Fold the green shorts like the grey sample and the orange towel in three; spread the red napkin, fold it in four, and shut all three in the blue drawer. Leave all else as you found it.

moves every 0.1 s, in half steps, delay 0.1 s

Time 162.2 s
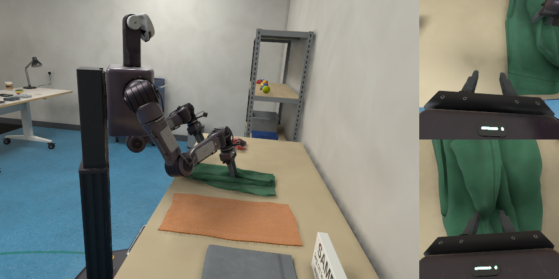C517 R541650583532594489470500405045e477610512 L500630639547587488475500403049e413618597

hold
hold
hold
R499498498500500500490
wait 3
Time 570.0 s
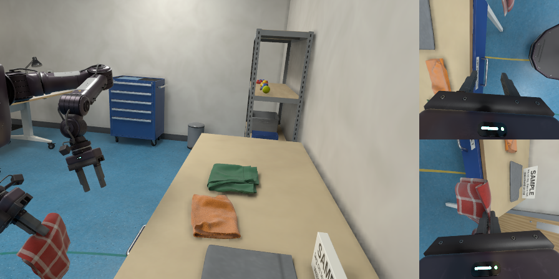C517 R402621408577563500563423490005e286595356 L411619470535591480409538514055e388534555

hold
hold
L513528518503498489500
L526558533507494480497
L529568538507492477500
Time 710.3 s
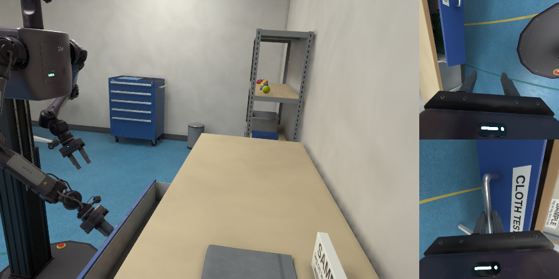C517 R419682492577563489562422492014e323583472 L355646579556582487419557512055e306566657

R547500489
R544500488
R542500489
R540500488
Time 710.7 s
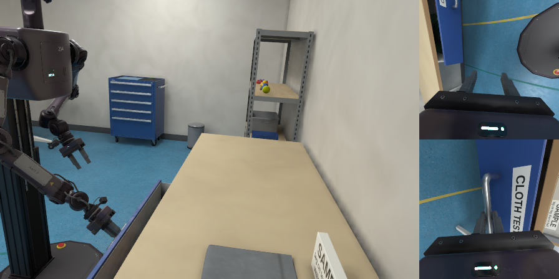C517 R426682491577563489562422492014e327583474 L355646579556582487419557512055e306566657

R538500489
R535500489
R535500489
R533500490
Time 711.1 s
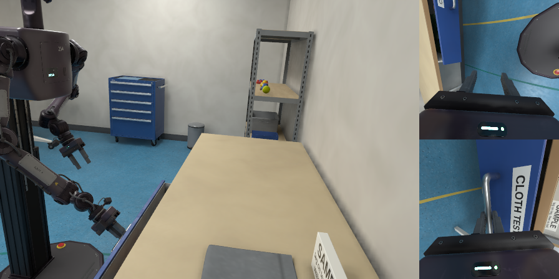C517 R430682491577563489562422492014e331583476 L355646579556582487419557512055e306566657

R529500490
hold
hold
hold
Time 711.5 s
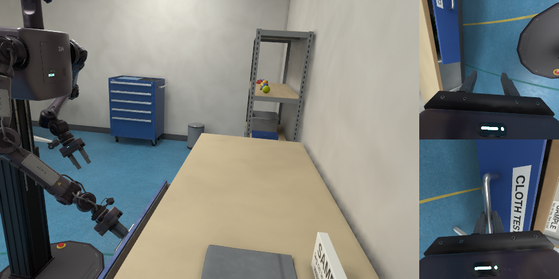C517 R433682490577563489562422492014e333583477 L355646579556582487419557512055e306566657

R518500492
R523500491
R526500489
R529500490
R529500490
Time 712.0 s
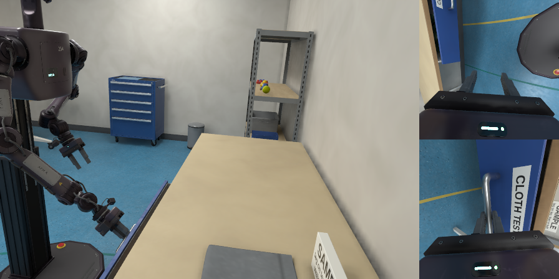C517 R434682490577563489562422492014e334583477 L355646579556582487419557512055e306566657

R526500489
R526500489
R526500489
R527498491501502497500
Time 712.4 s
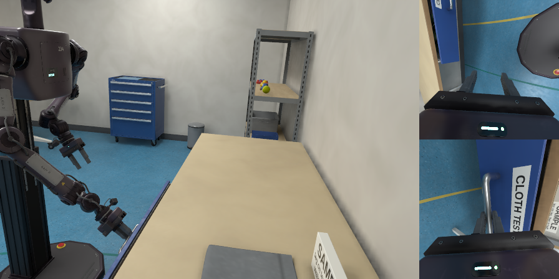C517 R437682490577563489562422492014e336583478 L355646579556582487419557512055e306566657

R526498489
R529498490
R529498490
R526498489
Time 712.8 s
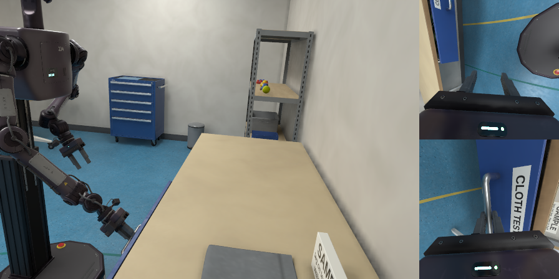C517 R439682489577562489562422492014e338583479 L355646579556582487419557512055e306566657

R526498489
R526498489
R526498489
R528498488
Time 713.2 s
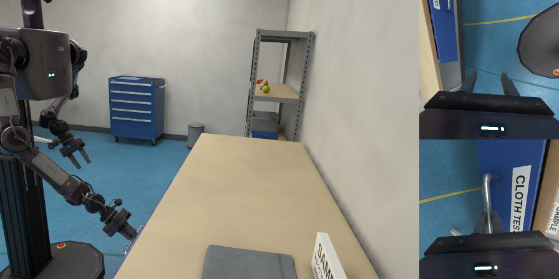C517 R442682489577562489562422492014e340583480 L355646579556582487419557512055e306566657

R528498488
R526498489
R526498489
R529498490
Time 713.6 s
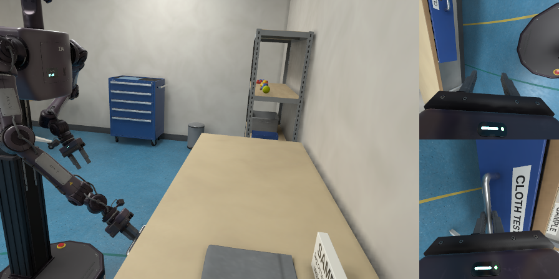C517 R444682489577562489562422492014e342583482 L355646579556582487419557512055e306566657

R534496487500502496500
R503504498500500500500
R503504498
hold
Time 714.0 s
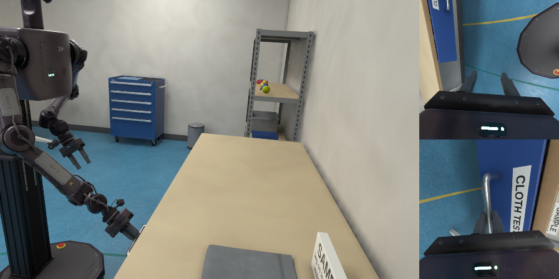C517 R444682489577562489562422492014e342583482 L355646579556582487419557512055e305566657

hold
hold
R500500500
hold
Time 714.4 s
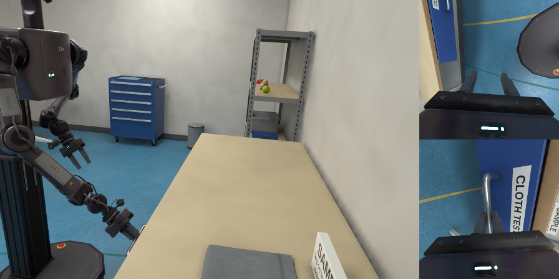C517 R444682489577562489562422492014e342583482 L355646579556582487419557512055e306566657

R500500500
hold
hold
R498498501
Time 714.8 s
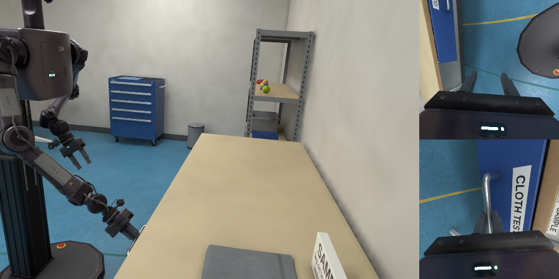C517 R444682489577563489562422492014e342583481 L355646579556582487419557512055e306566657

hold
hold
hold
R498498501500500500508
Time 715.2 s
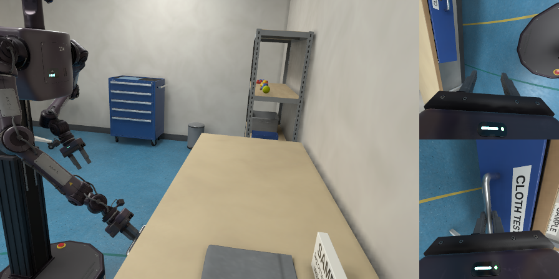C517 R444682489577563489562422492014e341583481 L355646579556582487419557512055e306566657

R502502499
R503502498500500500510
hold
hold
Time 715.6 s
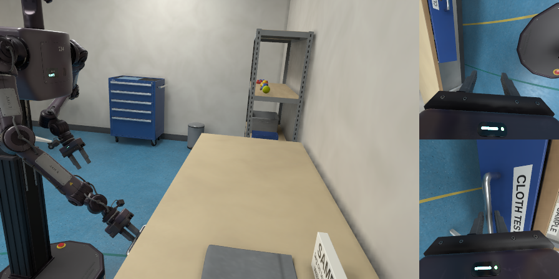C517 R444683489577563489562422492024e342583482 L355646579556582487419557512055e305566657

hold
R497498499500500500511
R497498499
hold
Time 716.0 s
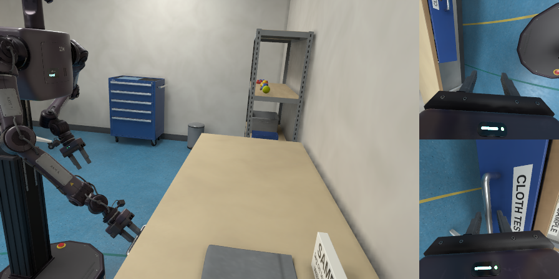C517 R444683489577563489562422492035e342583482 L355646579556582487419557512055e306566657

hold
R498496501
R492490502
R483486503500500500503
R474480504
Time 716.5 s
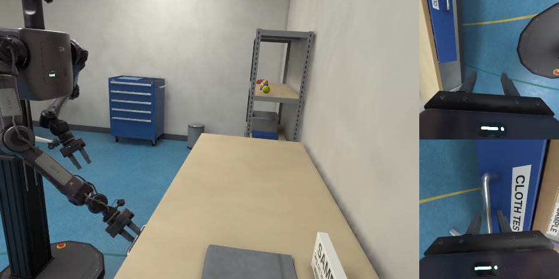C517 R444682489577563489562422492035e341583481 L355646579556582487419557512055e306566657

R465474504
R461470504
R459468505500500500510
R456466505501500502500
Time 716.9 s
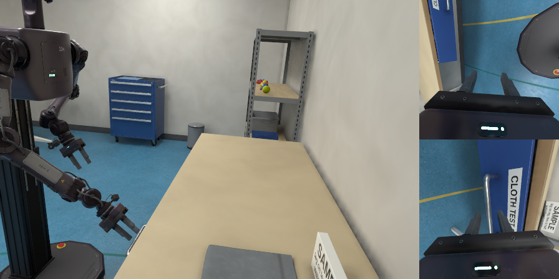C517 R437677490577563489562422492038e333582473 L355646579556582487419557512055e306566657

R454464504502500503510
R448462503500500504500
R442458499500502504510
R434454499502502503500
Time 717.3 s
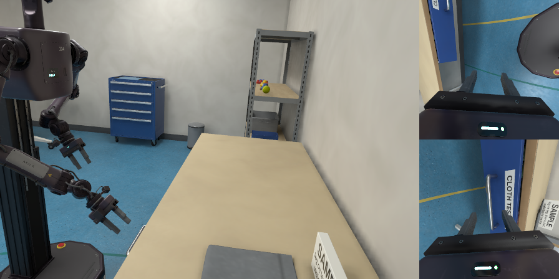C517 R426669490575565490565424491058e323579464 L355646579556582487419557512055e306566657

R430452499502500503510
R423448499500500504500
R420444498500500504510
R415442497500500504500
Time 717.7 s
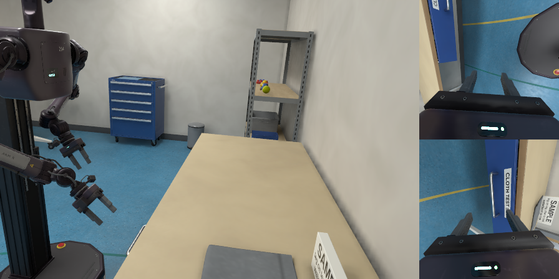C517 R411658490573568490567427490078e311571453 L355646579556582487419557512055e306566657

R422448497500500504500
R456472500
hold
R501500502
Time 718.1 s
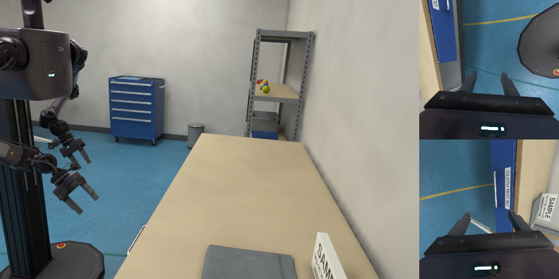C517 R396648489570570490570429490088e304561445 L355646579556582487419557512055e306566657

hold
hold
hold
hold
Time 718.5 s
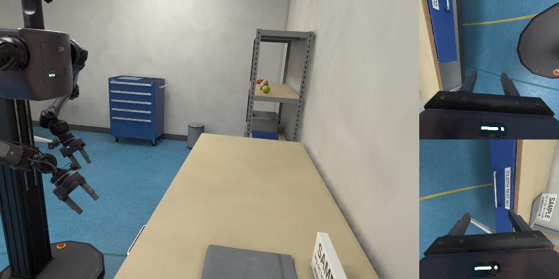C517 R396648490570570490569429490088e304561445 L355646579556582487419557512055e306566657

hold
hold
hold
hold
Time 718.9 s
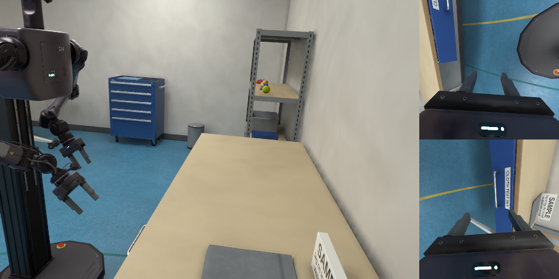C517 R396648490571570490569429490088e304561445 L355646579556582487419557512055e306566657

hold
hold
hold
hold
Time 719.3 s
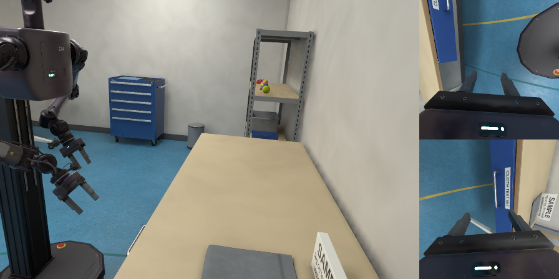C517 R396648490571570490569429490088e304561445 L355646579556582487419557512055e306566657

done
